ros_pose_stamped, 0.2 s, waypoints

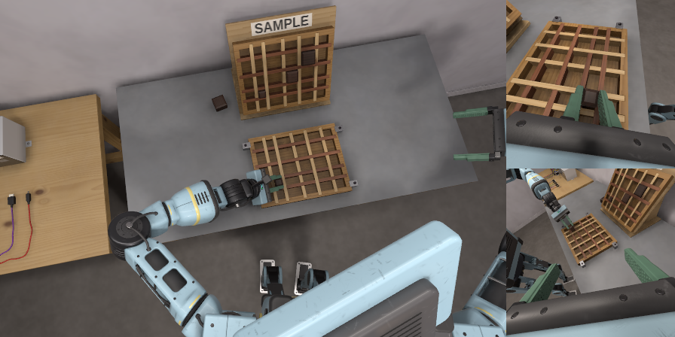R 531 -314 350, 5 82 -58, 100 -9 -3, 110. L 423 137 72, 33 -71 -63, -94 -28 -18, 26. Base. Camera 231 212 1113, 22 2 -98, 7 -100 0
right_pose: {position: {x: 0.5309, y: -0.3139, z: 0.3499}, orientation: {x: -0.660, y: -0.594, z: -0.330, w: 0.321}}
right_gripper: {position: 0.1100}
left_pose: {position: {x: 0.4233, y: 0.1367, z: 0.0715}, orientation: {x: 0.700, y: -0.569, z: 0.388, w: 0.190}}
left_gripper: {position: 0.0259}
base: {forward: 0.0000, left: 0.0000, turn_left: 0.000}

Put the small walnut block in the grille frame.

right_pose: {position: {x: 0.5310, y: -0.3137, z: 0.3498}, orientation: {x: -0.660, y: -0.594, z: -0.330, w: 0.321}}
left_pose: {position: {x: 0.4222, y: 0.1376, z: 0.0645}, orientation: {x: 0.701, y: -0.568, z: 0.388, w: 0.189}}
left_gripper: {position: 0.0004}
base: {forward: 0.0001, left: 0.0000, turn_left: 0.000}
